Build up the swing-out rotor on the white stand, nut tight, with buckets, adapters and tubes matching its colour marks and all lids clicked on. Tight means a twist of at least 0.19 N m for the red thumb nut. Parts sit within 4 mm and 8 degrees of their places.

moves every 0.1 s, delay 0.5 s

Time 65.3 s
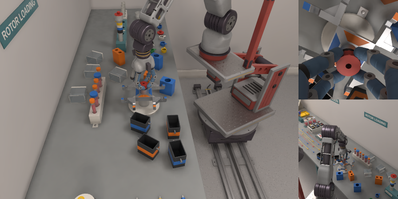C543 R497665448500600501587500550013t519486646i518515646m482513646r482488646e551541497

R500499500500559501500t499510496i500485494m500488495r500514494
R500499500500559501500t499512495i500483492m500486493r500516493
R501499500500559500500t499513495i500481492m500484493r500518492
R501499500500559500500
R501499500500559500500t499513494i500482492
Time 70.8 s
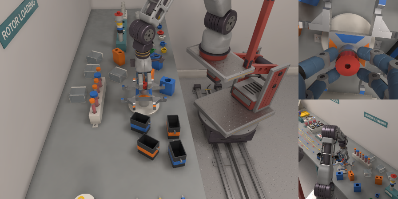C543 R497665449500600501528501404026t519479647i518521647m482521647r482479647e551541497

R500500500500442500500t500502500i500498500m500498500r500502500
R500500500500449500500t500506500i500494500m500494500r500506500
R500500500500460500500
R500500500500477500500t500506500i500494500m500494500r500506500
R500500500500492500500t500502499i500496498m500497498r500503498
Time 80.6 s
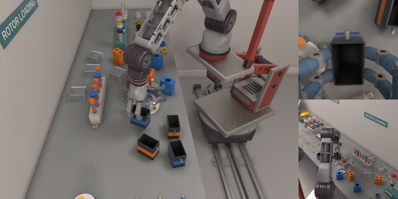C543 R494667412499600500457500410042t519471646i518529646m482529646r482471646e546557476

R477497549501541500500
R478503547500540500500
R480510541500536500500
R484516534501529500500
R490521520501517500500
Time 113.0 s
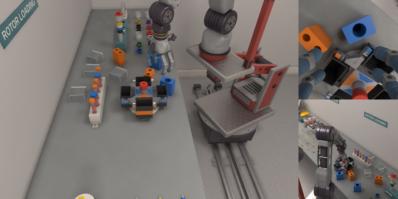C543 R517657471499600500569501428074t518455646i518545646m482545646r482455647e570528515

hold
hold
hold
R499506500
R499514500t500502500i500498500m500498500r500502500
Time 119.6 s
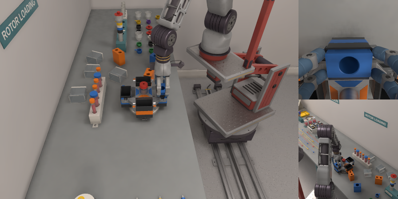C543 R517671449500600500505500400068t518459646i518543647m482543646r482458646e560537497

R496477512500516500500t500505500i500495500m500495500r500505500
R492477522501530500500t500505500i500495500m500495500r500505500
R490482528501539500500t500504500i500496500m500495500r500505500
R489490530501542500500t500504500i500493500m500494500r500506500
R489495531500543500500t500501500i500499500m500499500r500501500
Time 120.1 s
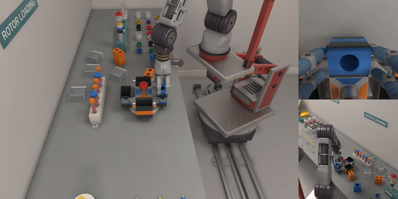C543 R517668450500600499504499400068t518458647i518543647m482542646r482458646e561536498

R489497532500543500500m500499500r500501500
R489498531500543500500i500501500r500499500
R489500531501542500500
R488501531501542500500
R489502531501542500500
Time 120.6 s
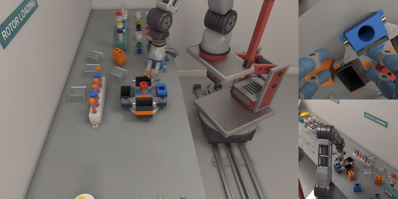C543 R512659463500600500445500416053t518465647i518534647m482535647r482465646e564531508

R490506529501541500500
R491511526500536500500
R494516517500523500500
R497518508501510501500
R499512501501503501500
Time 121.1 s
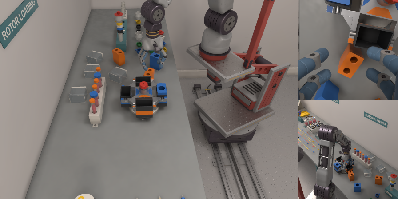C543 R506658480500600500402500481055t518465647i518535647m482535647r482465646e564529516

R500504500
hold
hold
R500506500
R499514500t500502500i500498500m500498500r500502500
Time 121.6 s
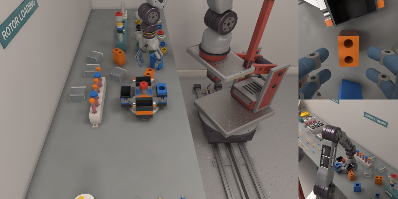C543 R503666490500600501403500526055t518464647i518535647m482535647r482464646e559531518

R499520500t500505500i500495500m500495500r500505500
R500522500i500495500
R500520500t500502500
R500516500t500508499i500489498m500489498r500511498
R500509500t500501500i500498500m500498500r500502500
Ri500502500m500501500r500499500
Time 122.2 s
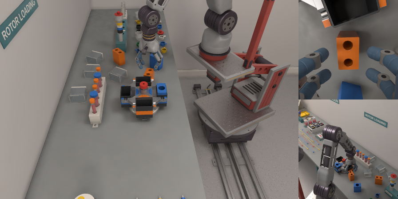C543 R503669490500600501403500526054t518465647i518535647m482535647r482465646e556532517

Rm500503501r500497501
Rt500506499i500492499m500492499r500508499
Rt500513497i500481496m500482496r500518496
Rt500501500i500500501m500500501r500500501
Rt500504499i500494498m500493498r500507498
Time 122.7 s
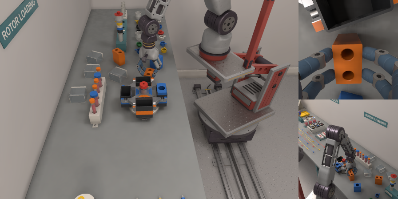C543 R503678490500600501403500526039t518472646i518527646m482527646r482473646e550536513

Rt500511497i500485495m500484495r500516495
Rt500517495i500477492m500476492r500524492
Rm500477492
Rr500523492
Rt500515495
hold
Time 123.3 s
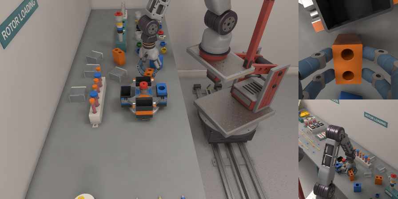C543 R503678490500600501403500526037t518473646i518526646m482526646r482473646e550536513

hold
R500490500
R500480500
R500468500
R500460499
R500455498499502499500
R499456496500507499500
R496460490500519500500
R494466483500530500500
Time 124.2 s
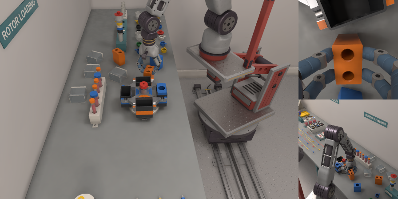C543 R503672490500600500403500526035t518474646i518525646m482525646r482474646e553534515

R493478479500538500500
R492488478500541500500
R492496477500541500500
R492499477500541500500
R492504477500540500500
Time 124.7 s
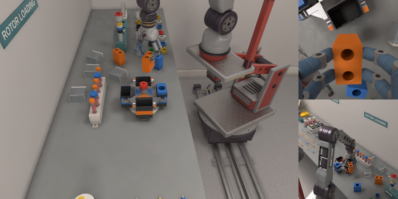C543 R502649486500600500411500545035t518474646i518525646m482525646r482474646e567527521

R493508480500536500500
R496513487500524500500
R498515495499512500500
R499511498
R500504500500501500500
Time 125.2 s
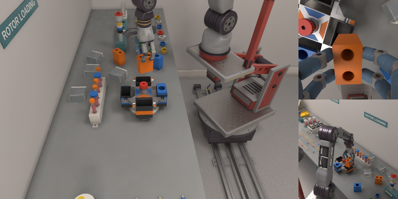C543 R497645474500600500465500594035t518474646i518525646m482525646r482474646e565529517

hold
hold
R500506501
R500512501500501500500
R500519501
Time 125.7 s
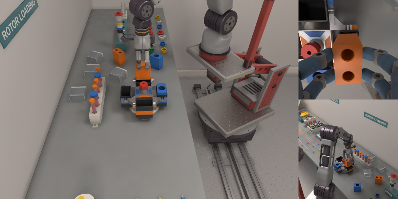C543 R496651469500600500496500600035t518474646i518525646m482525646r482474646e559532512

R500522500
R499525500
R500524500
R500522500
R500518500
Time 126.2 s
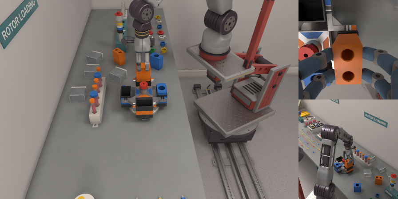C543 R496655470500600500496500600035t518474646i518525646m482525646r482474646e558532512

R500514500
R500509500
hold
hold
hold
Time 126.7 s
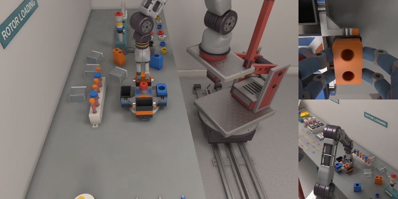C543 R496668470500600500496500600035t518474646i518525646m482525646r482474646e552536507

R500500500t500508498i500489497m500488497r500512497
Rt500499500i500499500m500499500r500501500
Ri500501500m500501500r500499500
hold
Rt500500499i500501500m500501500r500500499
Rt500499500r500499500
Rt500496500i500504500m500504500r500496500
hold
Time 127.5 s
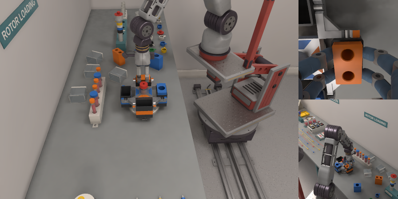C543 R496671470500600500496500600038t518472646i518526646m482527647r482473647e549538506

hold
Ri500502500m500502500
R500495500t500497500i500504500m500504500r500497500
R500486501i500504500r500496500
R503479509500503500500t500497500m500503500
R507477523500507500500
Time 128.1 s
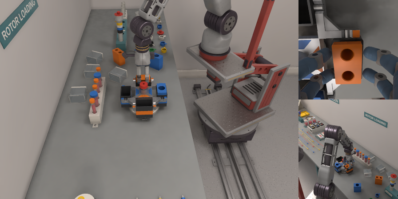C543 R496671470500600500496500600046t518468646i518531646m482531647r482469646e549538506

R511479537500511500500
R513485545500514500500
R515492549500516500500
R516496551501516500500
R515497551501516500500
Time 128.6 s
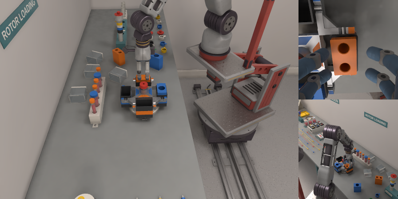C543 R497664472500600500500500600054t518465646i518535646m482535647r482465646e553536508

R515498550501516500500
R515500549501516499500
R514502547501515500500
R513505543501514500500
R512509538501512500500
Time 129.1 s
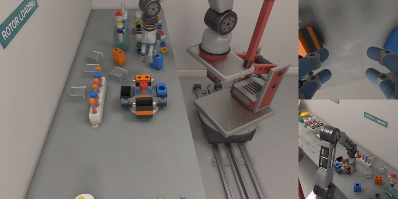C543 R504658498499600500527501596054t518465646i518535646m482535646r482465646e565528523

R508514528501509500500
R505517515
R501514505500502500500
R500507501
hold
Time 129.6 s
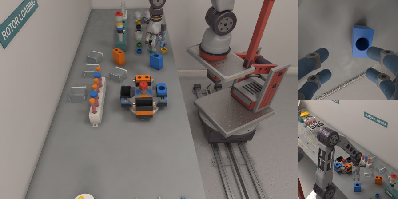C543 R512660523500600500553500585054t518465646i518535646m482535646r482465646e573525533

hold
R499507500501499500500
R499514500t500501500i500499500m500498500r500501500
R500519500t500504500i500495500m500495500r500505500
R500521500
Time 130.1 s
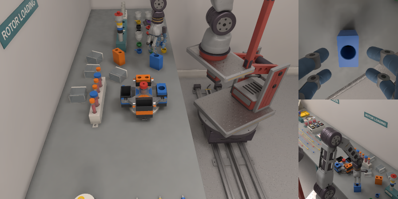C543 R513666529499600500558500581054t518465646i518535646m482535646r482465646e569526534

R499521500t500501500i500499500m500499500r500501500
R500516500t500504500i500494499m500493499r500506499
R500509500t500501500i500499500m500499500r500501500
Rt500502500i500496500m500496500r500504500
Ri500501501m500502501r500499501
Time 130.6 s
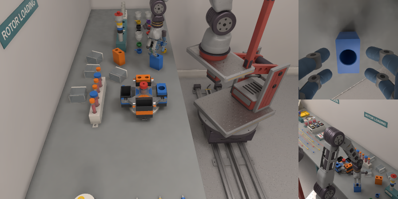C543 R513672529500600501558500582049t518467646i518533646m482532647r482467646e564527534

Ri500499500m500499500r500501500
Rt500504500i500496500m500496500r500504500
Ri500495500m500495500
Rt500504500i500495500m500495500r500501500
Ri500495499m500495499r500505499
Rt500509498i500487496m500486496r500515496
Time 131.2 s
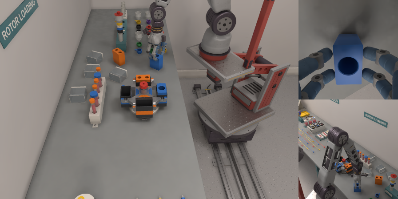C543 R513678529499600501557500582041t518471646i518528646m482528647r482472646e556530533

Rt500515495i500478492m500478492r500524492
R500500500500500499500t500516495i500477492m500476492r500524492
Rm500477492
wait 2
R500489500
R500476499500499500500
R498463494500495500500
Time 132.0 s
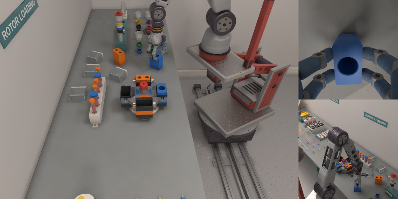C543 R513678529500600501557499582035t518474646i518525646m482525646r482474646e556530533

R494457487500490500500
R488459475500480500500
R483467464500471500500
R479476455499465500500
R477481450499461500500
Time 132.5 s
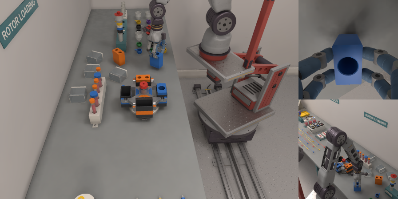C543 R513673529500600501557499582035t518474646i518525646m482525646r482474646e561528533

R476487447500458499500
R475490445500456500500
R474492444499456500500
R475492444499456500500
R475493445499456500500
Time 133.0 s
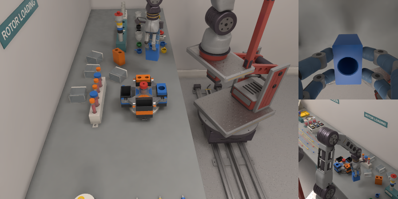C543 R506654514499600501518499598035t518474646i518525646m482525646r482474646e573525531

R475493446499457500500
R476495448499459500500
R477496450499460500500
R479500453499463500500
R481505459499468500500
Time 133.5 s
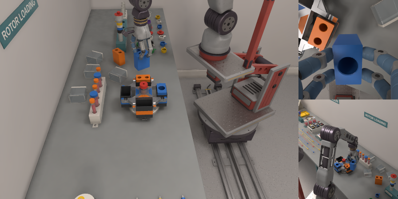C543 R492648484500600501441499581035t518474646i518525646m482525646r482474646e561530519

R487512472500478500500
R493516486500489500500
R498511495499496501500
hold
hold
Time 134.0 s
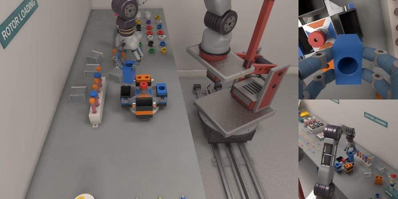C543 R480646456500600500402500518035t518474646i518525646m482525646r482474646e549539504

R500500500500500500500
R500501500
R500506501500500499500
R500512501
R500518501
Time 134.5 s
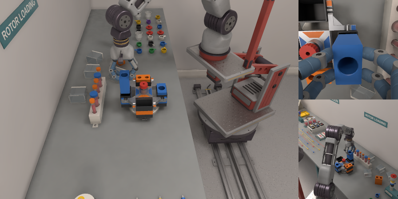C543 R476651448499600500400499496035t518474646i518525646m482525646r482474646e544544498

R500522500
R500525500
R500525500
R500522500
R500518500
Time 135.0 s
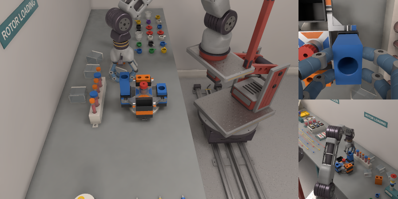C543 R476655448500600500400500496035t518474646i518525646m482525646r482474646e543545498

R500513500
R500509500
R500504500
hold
hold
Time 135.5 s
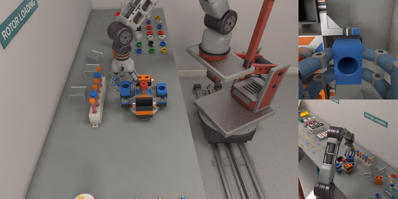C543 R476668448500600500400500496035t518474646i518525646m482525646r482474646e539549495

Rt500508498i500489497m500488497r500512497
Rt500501500i500499500m500499500r500501500
Rt500499500i500501500m500501500r500499500
hold
Rt500499500i500500499m500500499r500499500
Ri500501500m500501500
Rt500496500i500505500m500505500r500496500
Rt500495500m500505500
Rt500497500
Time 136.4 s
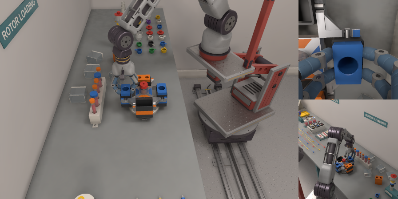C543 R476671448500600500400500496039t518472647i518527647m482527647r482472647e537551494

hold
R500495501t500498500i500503500m500503500r500497500
R499486502500501500500t500497500i500503500m500503500r500497500
R497480513500510500500i500503500r500497500
R494481531500524500500
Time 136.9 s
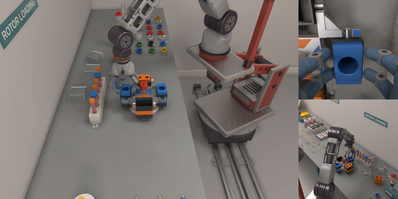C543 R476671448500600500400500496048t518468647i518531646m482532647r482469647e537551494

R492484546500534500500
R490490552500539499500
R490494555500542499500
R490496557501543500500
R489496557501544500500
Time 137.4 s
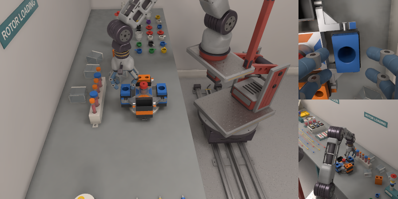C543 R475665452500600500400500507054t518465647i518535646m482535647r482465647e539548496

R489497557501544500500
R489497558501544500500
R489497558501544500500
R489498557501544500500
R489498556501543500500
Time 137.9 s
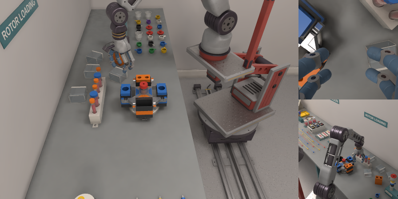C543 R470660481500600499432500574054t518465647i518535646m482535647r482465647e540542511

R489499554501542500500
R490501551501540500500
R491504547501537501500
R492508543501533501500
R494512533500525500500
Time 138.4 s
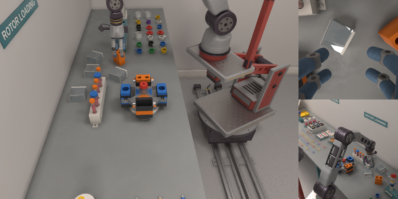C543 R464659513500600500509500600054t518465647i518535646m482535647r482465647e539539525

R496517518500514500500
R498515506501505500500
R500508501501501500500
hold
hold
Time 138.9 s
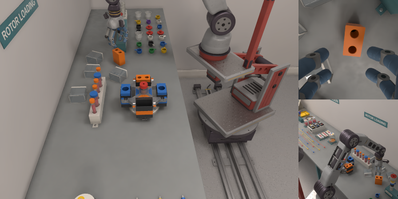C543 R459661539499600500570500571054t518465647i518535646m482535647r482465647e536541537

hold
R499506500
R499514500t500502500i500499500m500498500r500502500
R499520500t500505500i500495500m500495500r500505500
R500522500
R500520500t500501500i500499500m500498500r500502500
